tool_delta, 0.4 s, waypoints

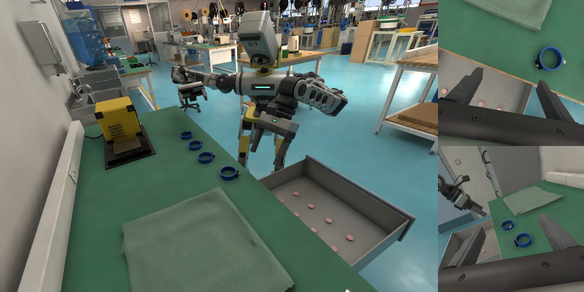R -124 261 796, 22 13 -97, -98 6 -21, 85. L 112 358 512, -40 86 -30, -60 0 80, 85. Camera 663, -4 52 85, 100 8 0

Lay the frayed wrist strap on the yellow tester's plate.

R498504507498506502500 L483446475500500500500
